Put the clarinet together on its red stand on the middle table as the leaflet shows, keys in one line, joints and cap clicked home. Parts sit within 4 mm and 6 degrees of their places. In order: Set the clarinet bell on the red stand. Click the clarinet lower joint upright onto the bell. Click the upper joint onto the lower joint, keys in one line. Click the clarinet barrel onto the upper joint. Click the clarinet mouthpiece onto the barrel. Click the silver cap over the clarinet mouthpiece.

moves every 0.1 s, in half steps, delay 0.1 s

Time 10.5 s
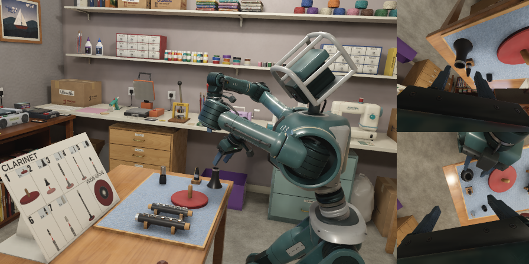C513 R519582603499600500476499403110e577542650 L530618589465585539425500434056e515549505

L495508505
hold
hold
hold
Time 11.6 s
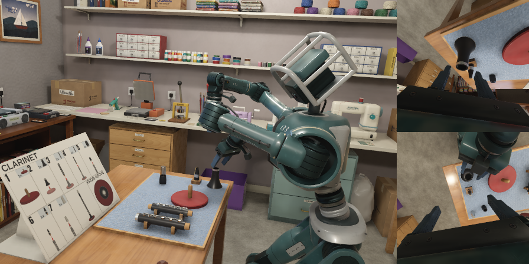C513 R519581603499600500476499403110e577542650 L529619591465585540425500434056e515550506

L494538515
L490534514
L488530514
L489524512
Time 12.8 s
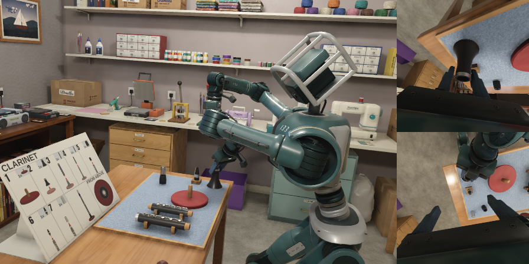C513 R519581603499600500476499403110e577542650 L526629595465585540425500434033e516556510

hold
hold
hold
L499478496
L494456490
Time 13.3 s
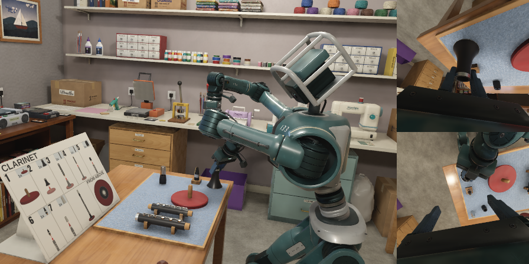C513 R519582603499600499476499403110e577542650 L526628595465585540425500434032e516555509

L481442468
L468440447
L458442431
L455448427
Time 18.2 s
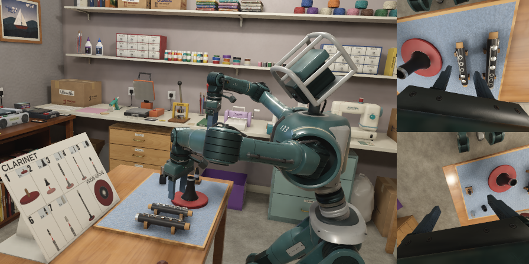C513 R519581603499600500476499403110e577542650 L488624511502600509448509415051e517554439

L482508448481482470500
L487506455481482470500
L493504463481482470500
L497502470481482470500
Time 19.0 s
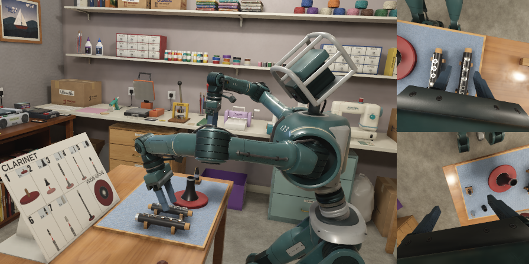C513 R519581603499600500476499403110e577542650 L485625497544589490474502404051e511557450

L499520489493494488500
L497534489
L498526493
L499510498
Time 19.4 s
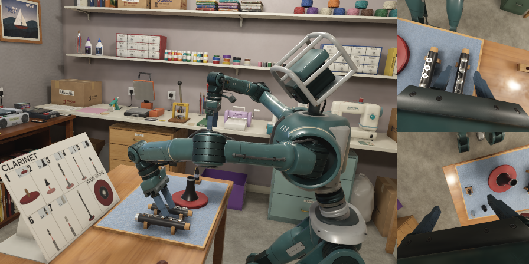C513 R519581603499600500476499403110e577542650 L485630495549586488476500403051e510561452

hold
hold
L500516502
L500532502
L498542501e495512513
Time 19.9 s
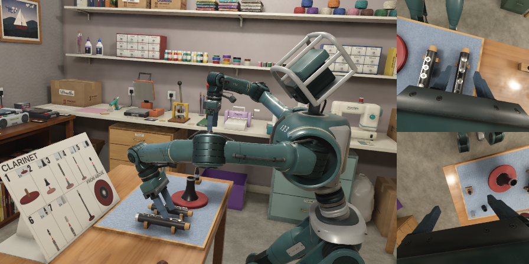C513 R519581603499600500476499403110e577542650 L485632495549586488476500403051e510563452

L498540501e495512513
L500536502
L500530500
L500516500
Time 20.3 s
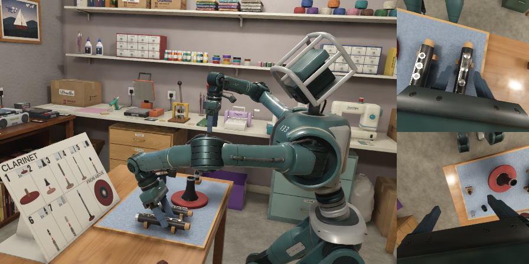C513 R519582603499600500476499403110e577542650 L484641495549586488476500403051e509566454

L500506500
hold
L500500500500500500460
L500500500500500500460
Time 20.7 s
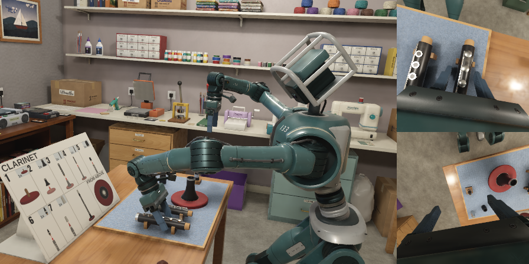C513 R519581603499600500476499403110e577542650 L484642495549586488476500403051e509566454

L500500500500500500460
L500500500500500500460
hold
hold
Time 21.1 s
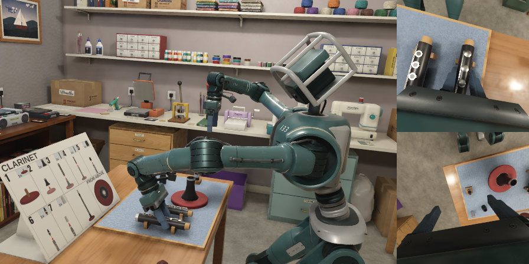C513 R519581603499600500476499403110e577542650 L484642495549586488476500403028e509566454

hold
hold
L500474500
L501450502
L504442509501500504500
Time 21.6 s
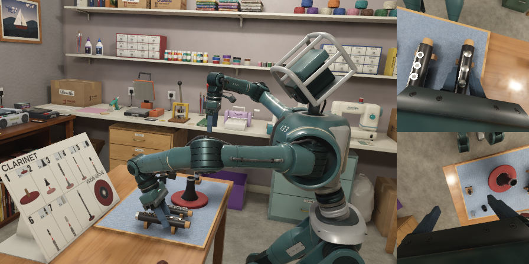C513 R519582603499600500476499403110e577542650 L484637495549587488476500403028e509564453

L508448518500500506500
L510456527502500515500
L511462536506500526500
L513462545508500533500
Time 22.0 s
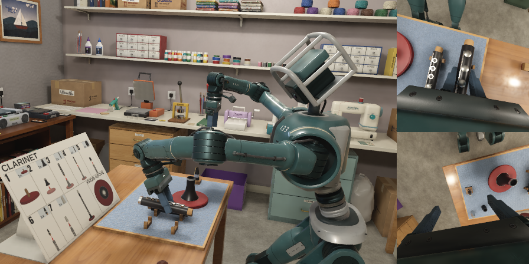C513 R519582603499600499476499403110e577542650 L486628501539592490476499403028e511557450

L518460552510500535500
L519458556510500535500e515456489
L518456558510500535500e513454497
L516458558510500535500e512458503
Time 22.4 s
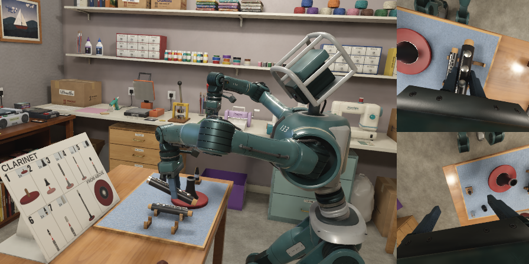C513 R519581603499600500476499403110e577542650 L490618513511599497476500403028e514548448

L517460556509500537500
L517462556509500537500
L515464553510500535500
L512468550510500535500
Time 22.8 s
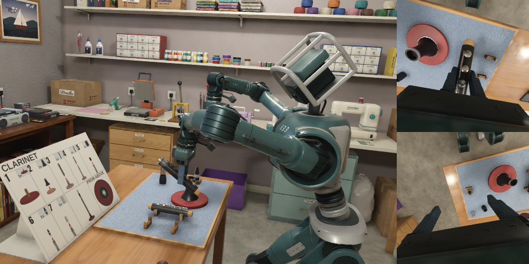C513 R519582603499600500476499403110e577542650 L493611523487599503476499403028e516541450

L510470550510500535500
L510470548509500537500
L509474546509500537500e508464535
L508476543509500537500e509466539
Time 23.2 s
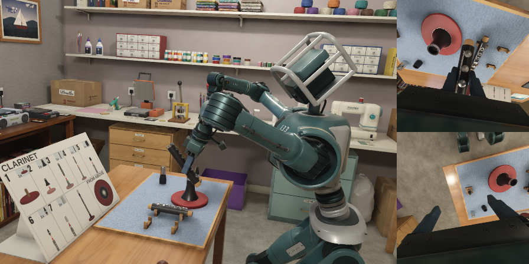C513 R519581603499600500476499403110e577542650 L495606533462592509476499403028e517534456

L506478543510500535500e506472543
L506482541510500535500e505478547
L504484540509500537500
L505486536509500537500
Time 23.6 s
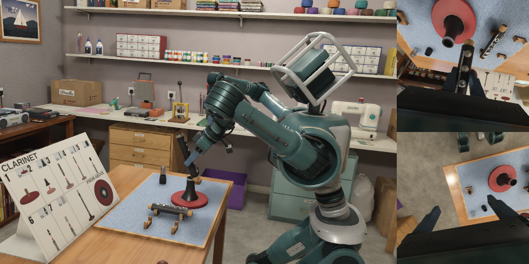C513 R519582603499600500476499403110e577542650 L497602543437576515476499403028e518529466

L504484534509500537500
L505484530510500535500
L503486528510500535500
L504490524507500529500
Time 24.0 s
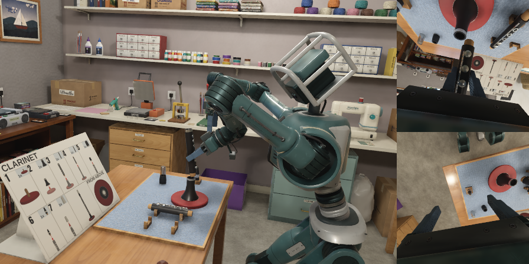C513 R519581603499600500476499403110e577542650 L497599548421559519477500403028e519527478

L503494521505500522500
L505504520503500511500
L506514518501500504500
L505512512
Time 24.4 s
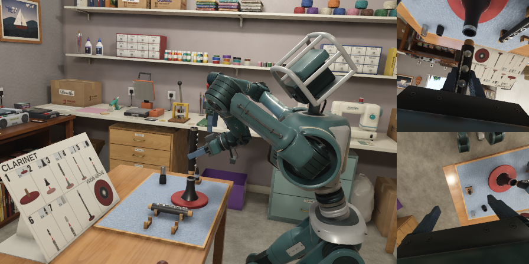C513 R519581603499600500476499403110e577542650 L498600553416550520477500403028e519529486

L501506504
L500500500
hold
hold
L499502498500500498500
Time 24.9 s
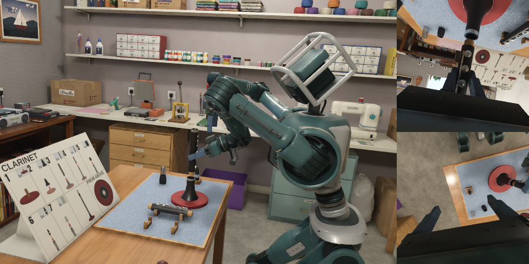C513 R519581603499600500476499403110e577542650 L498600553416550520477500403028e519529487

L499506496
L499512498
L500514500
L500514500
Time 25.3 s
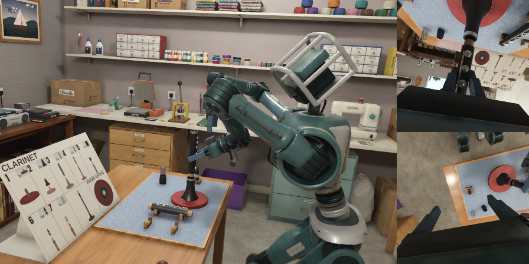C513 R519582603499600500476499403110e577542650 L498603553416551520477500403028e518530487

L500514500
L500516500
L500518500
L500524498499500498500
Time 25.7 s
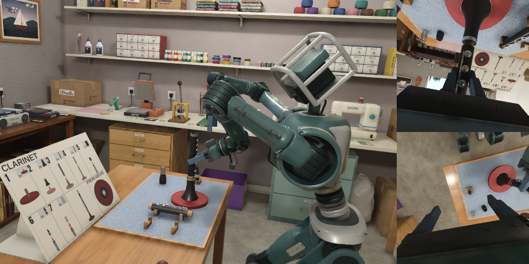C513 R519581603499600500476499403110e577542650 L498605553416550520477500403028e517532489

L500528498
L503532497498500493500
L503536495
L505530495
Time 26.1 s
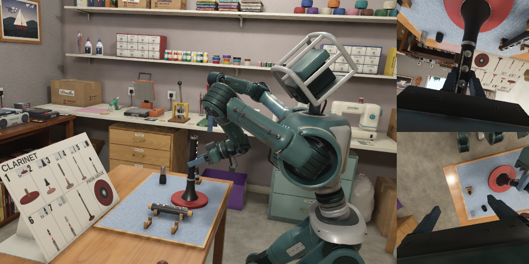C513 R520581603499600500476499403110e577542650 L498607553416550520477500403028e517533489

L505530495496500493500
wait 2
L503520497
L500510498497500495500
L500504500499500496500
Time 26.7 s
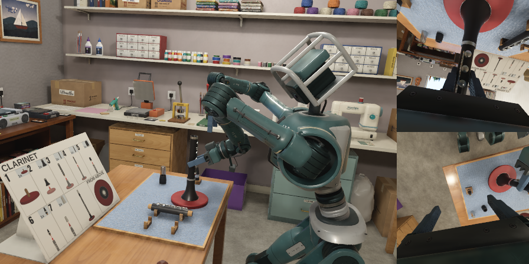C513 R519582603499600499476499403110e577542650 L498607553416550520477500403028e517533489

L500500500500500498519
hold
hold
hold
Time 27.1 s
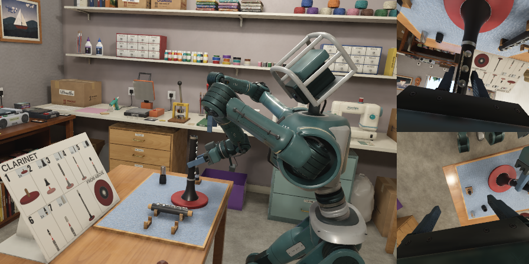C513 R519581603499600499476499403110e577542650 L498607553416551520477500403047e517533489

L502496499
L520486495
L540476488
L545478478
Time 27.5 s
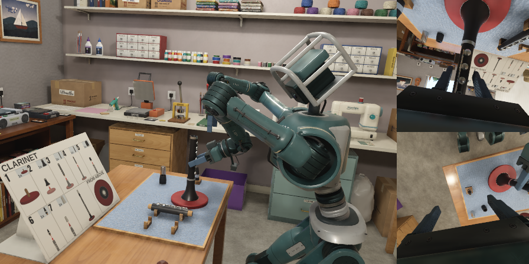C513 R519581603499600500476499403110e577542650 L502604552416551520477500403047e518531489

L535486470499500496503
L517500465497500487500e503486464
L505512466493500478500
L490524458491500469500
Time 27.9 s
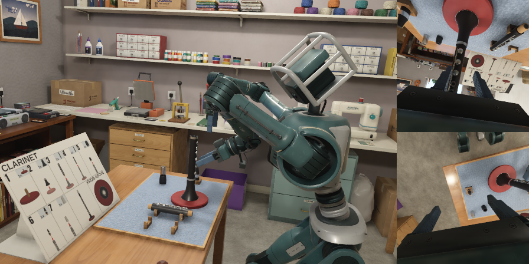C513 R519581603499600499476499403110e577542650 L507604545421558519477500403050e519528482

L484532450490500465500
L477538443491500463500
L476540440491500463500
L476538442491500463500
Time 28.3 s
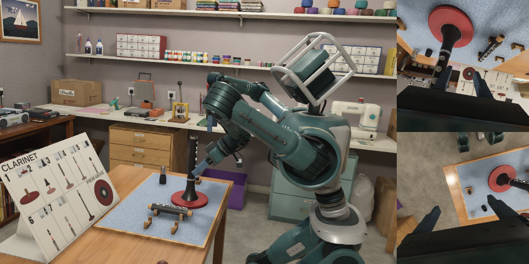C513 R519581603499600499476499403110e577542650 L503611534439578515477500403050e517532463

L476536447491500463500
L477534453489500462500
L478532457489500462500e504518460
L482526466491500463500e502514476
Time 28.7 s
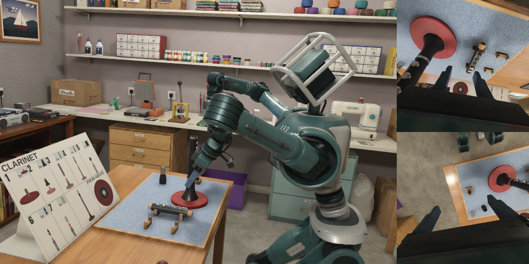C513 R519581603499600499476499403110e577542650 L498618524462592509477500403050e518537450

L484522473491500463500
L487518478491500463500
L488516482491500463500
L489512487491500463500
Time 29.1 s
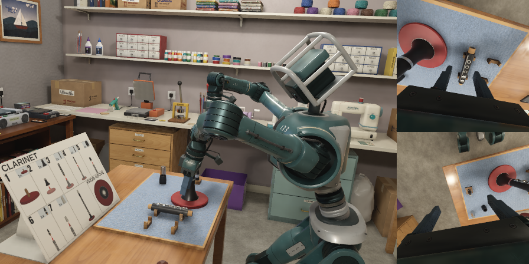C513 R519581603499600500476499403110e577542650 L495622519488599503477500403050e517541448

L490510491491502463500
L489510493491502463500
L490508498491500463500
L490508498490500465500
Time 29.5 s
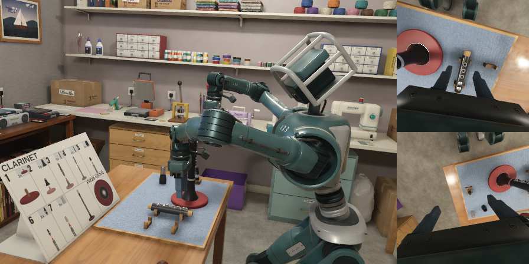C513 R519581603499600500476499403110e577542650 L493624517515599497477500403050e513547453

L492506498490500465500
L494506499491500463500
L496506499490500465500
L494506499493500471500e487524542
